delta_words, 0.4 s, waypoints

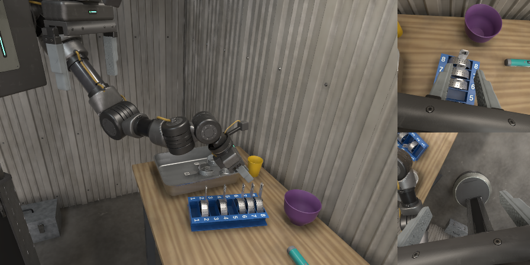R -195 121 470, 0 100 0, -38 0 -92, 110. L 165 450 647, 64 76 9, 14 0 -99, 36. Camera 616, 2 44 90, 100 -4 0

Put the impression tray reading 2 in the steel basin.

R away 1 L left 1 down 45 away 1 tipaway 0
